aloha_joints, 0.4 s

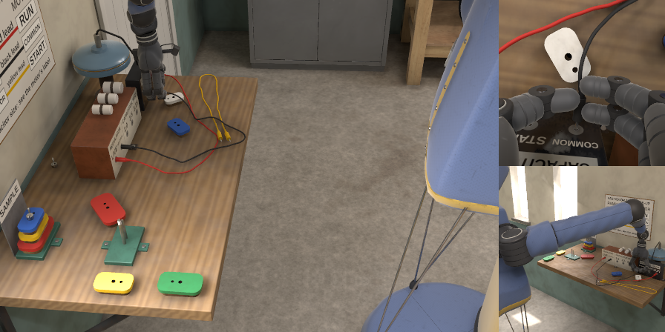R joints 103 20 -127 67 -67 25 34, 953 -223 45, -5 -1 -100, -22 98 0, 0, tips 0 -14 159, 15 7 161, -15 11 160. Torso joints 627. Base. Camera 232 1197 1057, 23 -73 -64, -96 -27 -4
[1.802, 0.356, -2.213, 1.167, -1.170, 0.438, 0.599, 0.00, 0.000, -0.014, 0.159, 0.015, 0.007, 0.161, -0.015, 0.011, 0.160, 0.627, 0.000, 0.000, 0.000]

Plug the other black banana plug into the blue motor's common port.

[1.793, 0.344, -2.217, 1.140, -1.169, 0.445, 0.587, 0.00, 0.000, -0.002, 0.151, 0.015, -0.004, 0.155, -0.015, 0.000, 0.154, 0.627, 0.000, 0.000, 0.000]
